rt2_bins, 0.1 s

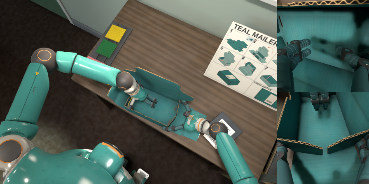R 449 -108 33, 0 82 -58, 100 2 2, 126, tips 0 -77 144, 12 82 141, -12 78 144. L 443 27 33, 8 -36 -93, -4 93 -36, 50, tips 0 35 146, 12 -33 146, -12 -33 147. Base. Camera 228 -149 1042, 22 23 -95, 51 -85 -8

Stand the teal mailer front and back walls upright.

0 128 128 128 128 128 128 42 128 129 128 128 128 128 128 126 128 128 129 141 131 130 128 94 128 136 127 128 121 128 128 121 128 128 128 128
